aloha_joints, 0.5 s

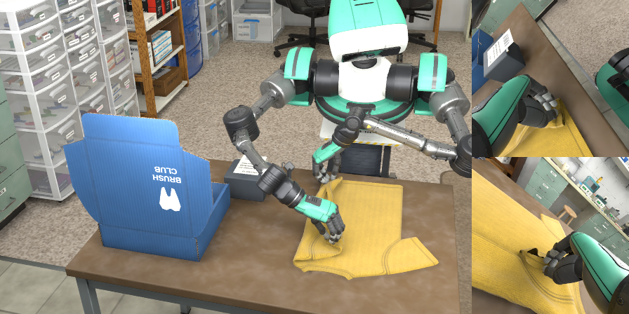R joints 96 28 -74 65 120 -66 -65, 647 -22 28, -1 25 -97, 0 97 25, 3, tips 15 38 124, 21 56 126, 4 56 125, -12 57 122, -28 59 109. L joints 89 25 -74 125 74 -80 4, 357 -65 26, 0 18 -98, 1 98 18, 3, tips 15 -38 124, 21 -55 126, 4 -56 126, -13 -57 122, -28 -59 109. Torso joints 80. Base. Camera 1815 121 926, -83 -28 -49, -29 96 -5
[1.551, 0.443, -1.288, 2.187, 1.297, -1.391, 0.078, 0.03, 0.015, -0.038, 0.124, 0.021, -0.055, 0.126, 0.004, -0.056, 0.126, -0.013, -0.057, 0.122, -0.028, -0.059, 0.109, 1.682, 0.490, -1.288, 1.131, 2.088, -1.149, -1.132, 0.03, 0.015, 0.038, 0.124, 0.021, 0.056, 0.126, 0.004, 0.056, 0.125, -0.012, 0.057, 0.122, -0.028, 0.059, 0.109, 0.080, 0.000, 0.000, 0.000]

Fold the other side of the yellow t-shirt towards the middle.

[1.545, 0.474, -1.280, 2.207, 1.307, -1.391, 0.065, 0.03, 0.015, -0.038, 0.124, 0.021, -0.055, 0.126, 0.004, -0.055, 0.126, -0.013, -0.057, 0.122, -0.028, -0.059, 0.109, 1.694, 0.463, -1.299, 1.130, 2.063, -1.140, -1.100, 0.03, 0.015, 0.038, 0.125, 0.021, 0.055, 0.125, 0.005, 0.055, 0.125, -0.012, 0.057, 0.122, -0.027, 0.059, 0.109, 0.080, 0.000, 0.000, 0.000]
